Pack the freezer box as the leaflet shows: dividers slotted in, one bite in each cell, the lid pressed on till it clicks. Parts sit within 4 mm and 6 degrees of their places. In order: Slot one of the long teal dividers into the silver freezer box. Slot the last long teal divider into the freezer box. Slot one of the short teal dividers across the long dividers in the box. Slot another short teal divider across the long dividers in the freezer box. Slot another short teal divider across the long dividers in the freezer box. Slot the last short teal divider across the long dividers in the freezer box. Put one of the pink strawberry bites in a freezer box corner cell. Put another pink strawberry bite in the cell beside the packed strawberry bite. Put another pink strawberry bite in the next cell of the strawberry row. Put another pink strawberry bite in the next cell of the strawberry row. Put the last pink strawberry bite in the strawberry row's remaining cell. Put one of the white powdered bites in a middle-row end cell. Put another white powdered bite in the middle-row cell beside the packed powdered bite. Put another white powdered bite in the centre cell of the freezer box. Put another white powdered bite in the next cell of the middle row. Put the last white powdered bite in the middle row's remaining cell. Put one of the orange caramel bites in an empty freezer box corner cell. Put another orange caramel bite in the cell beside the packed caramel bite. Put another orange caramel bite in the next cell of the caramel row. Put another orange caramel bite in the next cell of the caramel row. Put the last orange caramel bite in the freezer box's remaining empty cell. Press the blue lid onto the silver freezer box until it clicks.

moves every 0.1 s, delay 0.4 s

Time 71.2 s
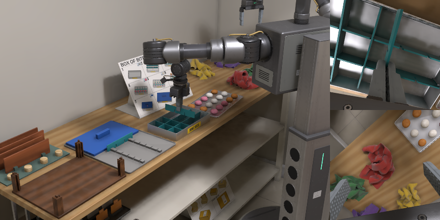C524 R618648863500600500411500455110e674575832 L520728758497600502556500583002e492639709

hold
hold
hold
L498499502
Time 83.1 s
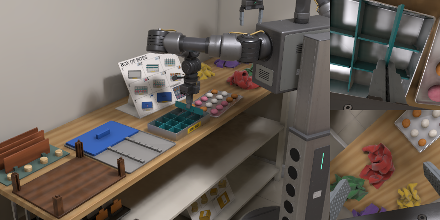C524 R618648863500600500411500455110e674575832 L531731772496600502561500579002e495636733

hold
hold
L500501500
L501502500500500501500
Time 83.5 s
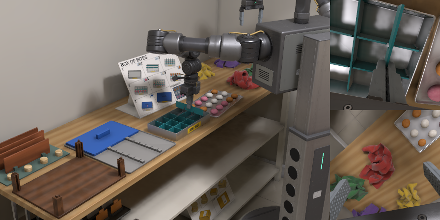C524 R618648863500600500411500455110e674575832 L532731772497600503561500579002e495636733

L501503500
L501504500
L501504499
L502504498
L502504498500500499500
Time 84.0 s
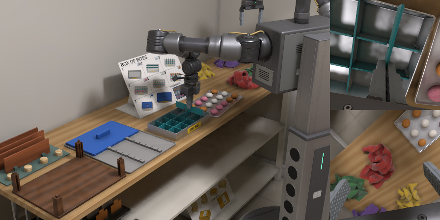C524 R618648863500600500411500455110e674575832 L532732772496600503561500579002e495636733

L501505499499500498500
L499505500498500497500
L499505501498500497500
L499505501
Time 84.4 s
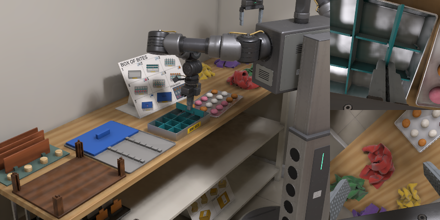C524 R618648863500600500411500455110e674575832 L532733772496600503561500579002e495637734

L500505500
L500505500
L500505500
L500505500
